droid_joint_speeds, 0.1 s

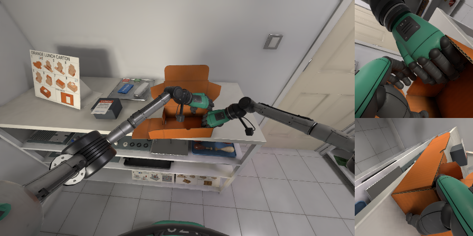R joints 66 44 -83 76 113 -49 -97, 541 -136 921, 38 9 -92, -23 97 0, 5, tips 14 41 124, 20 61 125, 4 60 124, -13 58 121, -28 63 109. L joints 53 9 -51 67 66 -49 -63, 594 -88 988, 46 -16 -88, -1 98 -19, 56, tips 15 -12 124, 20 -84 125, 4 -82 125, -13 -82 121, -27 -85 109. Torso joints 365. Base. Head 3 43. Camera 91 5 1426, 71 4 -70, 6 -100 0

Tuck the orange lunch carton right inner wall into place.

[0.01, 0.02, 0.00, 0.05, -0.02, 0.01, 0.04, 0.93, 0.000, 0.000, 0.000, 0.000, 0.009, 0.002, 0.000, 0.000, 0.000, 0.000, 0.000, 0.000, 0.000, 0.011, 0.000, -0.01, 0.02, 0.00, 0.03, -0.01, 0.00, 0.01, 0.46, 0.000, 0.000, 0.000, 0.000, 0.000, 0.000, 0.000, 0.000, 0.000, 0.000, 0.000, 0.000, 0.000, 0.000, 0.000, 0.001, 0.000, 0.000, 0.00, 0.00, 0.00]
